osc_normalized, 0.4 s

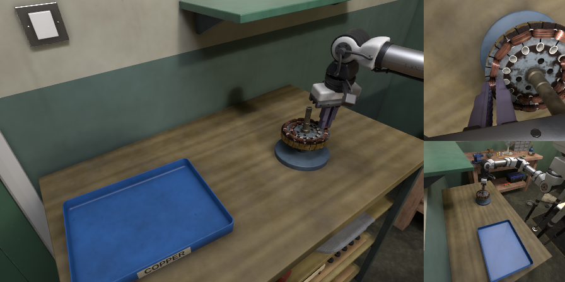R 760 -176 101, 11 0 -99, 10 100 1, 7. Base. Camera 202 284 522, 79 -18 -58, -26 -97 -5

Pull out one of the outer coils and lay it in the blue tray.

[-0.159, 0.088, 0.315, 0.021, 0.177, -0.002, 1.00, 0.000, 0.000, 0.000]
